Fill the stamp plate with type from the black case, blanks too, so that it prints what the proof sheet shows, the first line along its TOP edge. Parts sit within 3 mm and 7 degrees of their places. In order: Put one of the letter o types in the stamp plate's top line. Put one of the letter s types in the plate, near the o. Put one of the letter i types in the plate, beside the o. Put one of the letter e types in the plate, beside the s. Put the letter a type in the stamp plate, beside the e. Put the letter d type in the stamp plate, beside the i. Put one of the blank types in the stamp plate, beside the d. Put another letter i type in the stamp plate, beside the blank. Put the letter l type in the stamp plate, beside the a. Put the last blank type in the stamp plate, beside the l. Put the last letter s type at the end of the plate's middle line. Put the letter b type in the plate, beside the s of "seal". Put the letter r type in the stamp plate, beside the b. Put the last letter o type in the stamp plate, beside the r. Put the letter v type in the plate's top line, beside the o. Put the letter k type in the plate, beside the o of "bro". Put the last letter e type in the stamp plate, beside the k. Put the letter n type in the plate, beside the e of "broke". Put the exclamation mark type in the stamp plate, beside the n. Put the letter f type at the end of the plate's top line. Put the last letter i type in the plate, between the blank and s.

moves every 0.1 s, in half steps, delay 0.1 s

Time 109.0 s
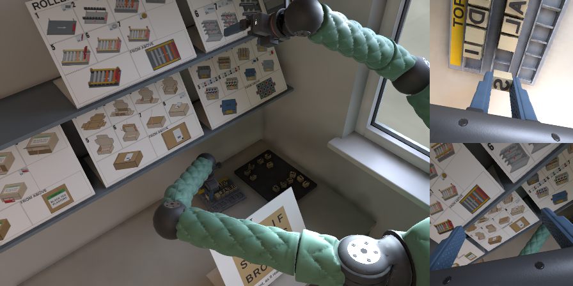C543 R513627495438551560578546542110e646668499 L475848538500600500555500417025e459738423

L502526501
L502524501
L503520500
L502516497
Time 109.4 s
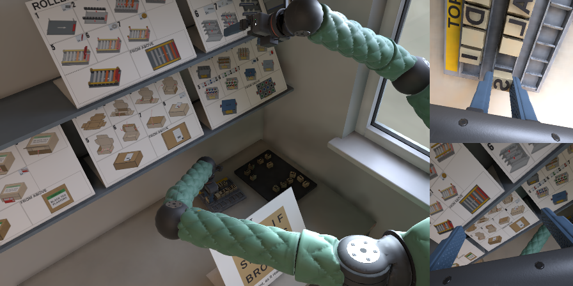C543 R513628496438551560578546542110e646668499 L475854539500600500555500417025e460741425

L502508497
L502504497502500501511
hold
hold
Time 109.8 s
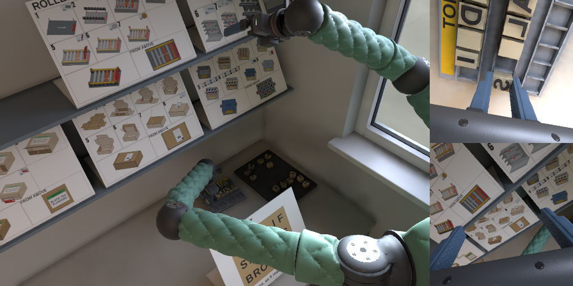C543 R513627495438551560578546542110e646668499 L475856539500600500555500417025e460742426

hold
hold
hold
hold
L502486497
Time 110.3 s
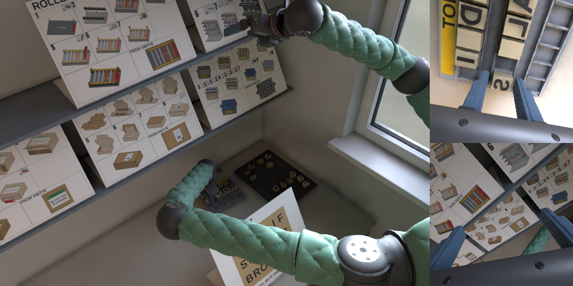C543 R513627496438551560578546542110e646668499 L475857539500600500555500417036e460742426

L504476498
L507464500500496500500e505492513
L513454502500490500500
L532448510500474500500
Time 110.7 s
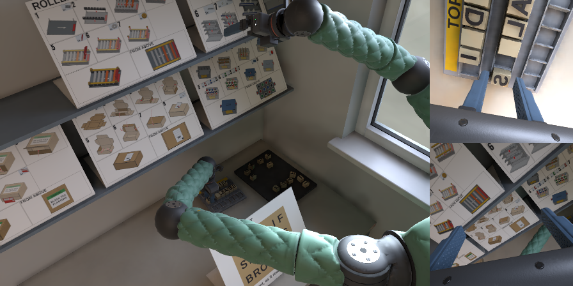C543 R513627495438551560578546542110e646668499 L476852539500600501557500418036e459741425

L552452519500454500500
L576460538500432500500e527498560
L592472554498414499500e537504577
L596484572500404500500e548512592
